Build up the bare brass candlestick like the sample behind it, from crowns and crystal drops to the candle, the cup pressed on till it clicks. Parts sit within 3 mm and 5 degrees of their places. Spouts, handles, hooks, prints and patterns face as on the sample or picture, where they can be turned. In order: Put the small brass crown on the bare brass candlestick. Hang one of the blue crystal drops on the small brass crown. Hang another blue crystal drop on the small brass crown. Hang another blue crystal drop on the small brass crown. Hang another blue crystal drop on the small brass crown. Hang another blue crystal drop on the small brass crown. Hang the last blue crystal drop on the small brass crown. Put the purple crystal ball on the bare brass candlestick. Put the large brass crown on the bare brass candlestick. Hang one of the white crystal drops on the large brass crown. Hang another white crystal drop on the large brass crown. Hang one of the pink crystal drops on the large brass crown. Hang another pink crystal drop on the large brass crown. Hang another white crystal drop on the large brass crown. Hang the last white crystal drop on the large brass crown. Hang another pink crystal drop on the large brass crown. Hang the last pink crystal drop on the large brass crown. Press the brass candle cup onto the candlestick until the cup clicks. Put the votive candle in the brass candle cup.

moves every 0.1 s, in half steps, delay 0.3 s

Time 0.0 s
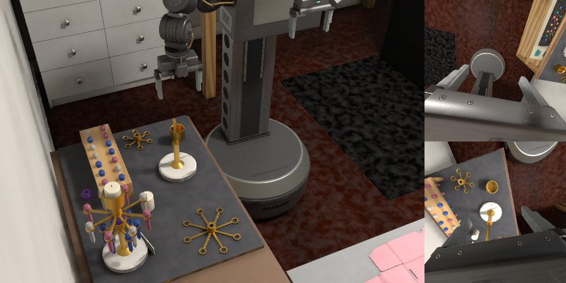C542 R475716548500600500594500534110e446616597 L576690590500600500406500466110e619600641

hold
R500494500 L500494500
R500480500e500482500 L500480500e500482500
R500462500e500462500 L500462500e500464500
R501448502e500450500 L501450502e500450500
R501448502e501450502 L501450502e501450502
R500454500e500454500 L501454502e500454500
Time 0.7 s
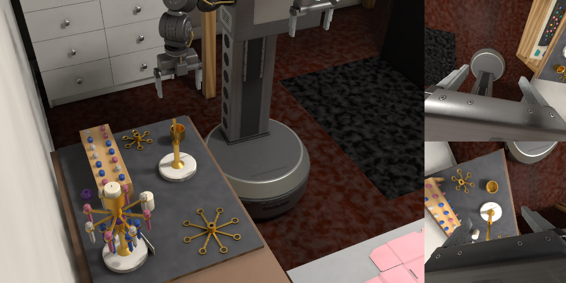C542 R474712548500600500594500534110e446613597 L576686590500600500406500466110e618596642

R500468500e499464496 L500468500e501464497
hold
hold
hold
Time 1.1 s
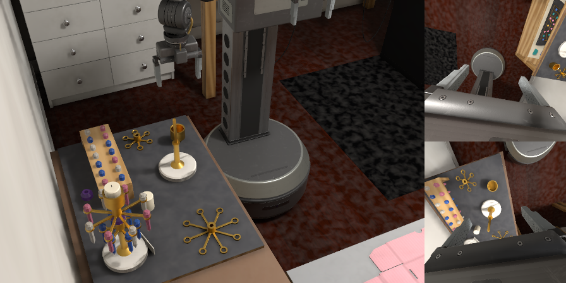C542 R474703548500600500594500534110e446604597 L576677591500600500406500466110e619587642

hold
R500498500
hold
B500500508
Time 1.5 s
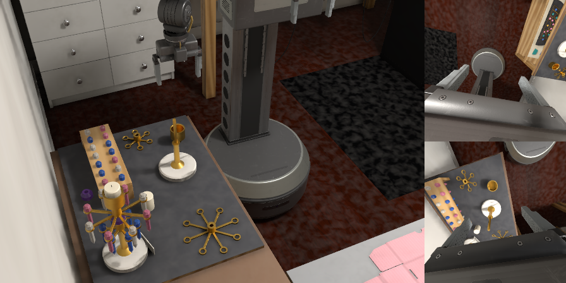C542 R475703548500600500594500534110e446604597 L576677590500600500406500466110e619587641

B500500524
R504500499 L503500501 B500500543
B500500556
B500500559
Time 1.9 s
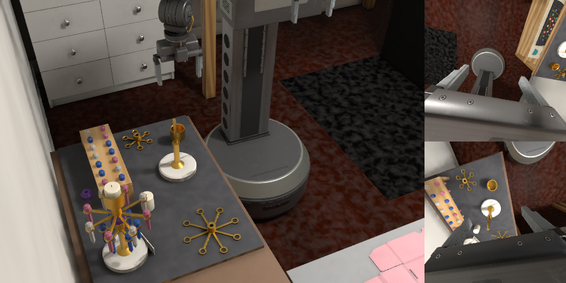C542 R477703546500600500593500536110e448604594 L578677591500600500407500463110e620587643

R504498500 B500500551
B500500536
R494500501
R492500501 B503500497
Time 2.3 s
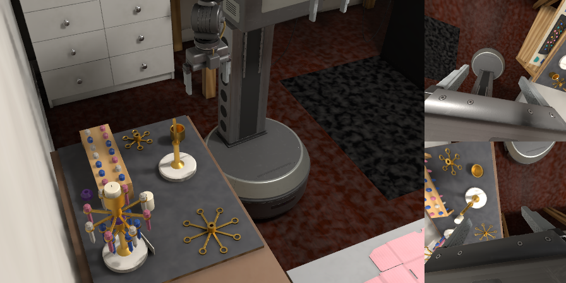C542 R502703536500600500586500551110e464604579 L593677597500600500414500449110e625587655

B510500483
L499500498 B518500471
R500502496 L501502493 B525499460
B531499450
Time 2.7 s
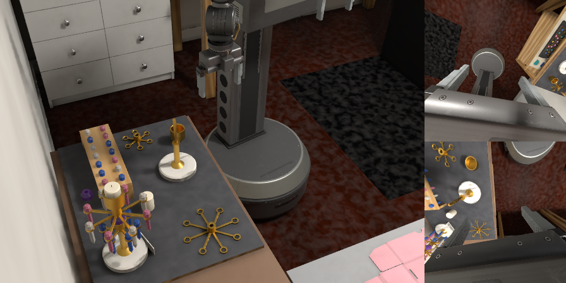C542 R503703535500600500586500552110e465604577 L594677597500600500415500448110e626587654

B537498442
B541498434
R498500501 B545497426
L499500498 B548496423
